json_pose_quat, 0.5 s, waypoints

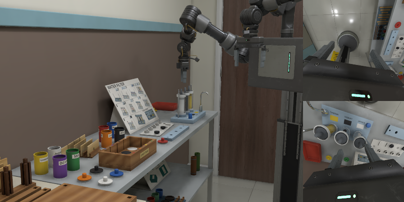R 231 -602 256, 0 0 -100, 53 85 0, 65. L 453 81 407, 0 0 -100, 26 -97 0, 110. Base. Camera 1800 1143 528, -59 -79 -17, -80 60 0
{"right": {"position": [0.231, -0.602, 0.256], "rotation": [0.001, -0.275, -0.961, 0.002], "gripper": 0.065}, "left": {"position": [0.453, 0.081, 0.407], "rotation": [0.002, -0.991, -0.131, 0.000], "gripper": 0.110}, "base": [0.000, 0.000, 0.000]}

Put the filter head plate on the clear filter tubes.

{"right": {"position": [0.322, -0.522, 0.226], "rotation": [0.003, -0.578, -0.816, -0.001]}, "left": {"position": [0.452, 0.081, 0.407]}}
